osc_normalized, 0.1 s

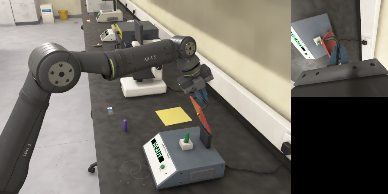R 251 -704 285, 1 -43 -90, 0 -90 43, 9. Camera -505 -314 734, 86 -20 -47, -23 -97 -1

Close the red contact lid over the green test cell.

[-0.002, 0.074, -0.026, 0.022, -0.005, 0.001, 0.89]
